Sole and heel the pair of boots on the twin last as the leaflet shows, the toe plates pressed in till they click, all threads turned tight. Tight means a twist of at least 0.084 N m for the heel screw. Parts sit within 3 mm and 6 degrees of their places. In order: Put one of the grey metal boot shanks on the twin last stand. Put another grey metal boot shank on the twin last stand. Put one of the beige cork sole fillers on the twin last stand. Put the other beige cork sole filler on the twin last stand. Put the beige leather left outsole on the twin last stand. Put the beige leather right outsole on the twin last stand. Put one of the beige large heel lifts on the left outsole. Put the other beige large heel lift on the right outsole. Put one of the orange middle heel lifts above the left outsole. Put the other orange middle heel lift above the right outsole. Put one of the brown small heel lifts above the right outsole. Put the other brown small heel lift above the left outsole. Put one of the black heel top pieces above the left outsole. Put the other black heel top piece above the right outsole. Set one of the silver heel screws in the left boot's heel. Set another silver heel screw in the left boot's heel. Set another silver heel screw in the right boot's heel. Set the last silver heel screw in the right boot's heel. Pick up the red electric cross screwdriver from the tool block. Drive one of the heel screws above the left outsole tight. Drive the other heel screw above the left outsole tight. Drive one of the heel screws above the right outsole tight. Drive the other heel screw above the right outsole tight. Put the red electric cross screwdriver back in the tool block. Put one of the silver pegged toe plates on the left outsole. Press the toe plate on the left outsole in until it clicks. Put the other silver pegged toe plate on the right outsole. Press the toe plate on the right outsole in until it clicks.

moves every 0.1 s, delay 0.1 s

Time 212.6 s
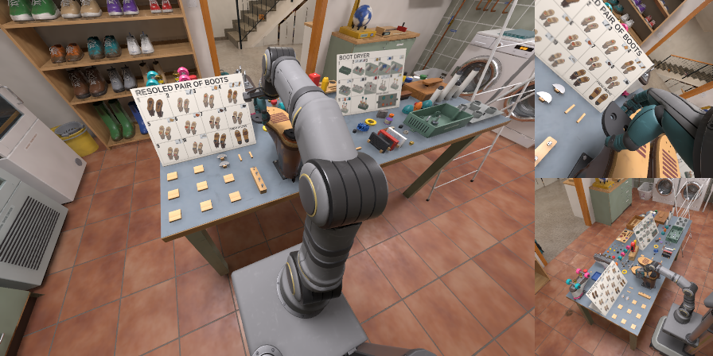C551 R504580385500600503467497594045t512510605i518567605m504568605e528547284 E478550

R567485504
R568487500500499500500
R568491497
R567498493500498500500
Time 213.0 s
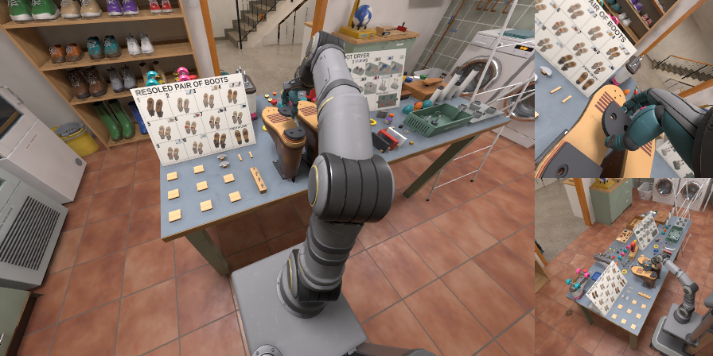C551 R528575386499600503466497594045t512510605i518567605m504568605e531547285 E478550

R566507491
R563512488
R556515488499499499500
R541514490t503529494m499490498
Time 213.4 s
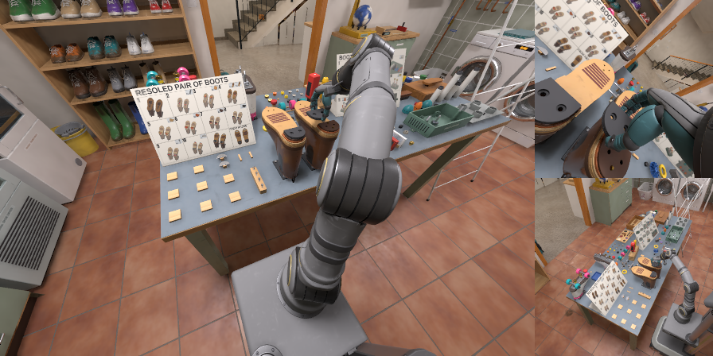C551 R551578382499600503464497593045t512510605i518567605m504568605e534548286 E478550

R525513494
R512508497500500500500
hold
hold
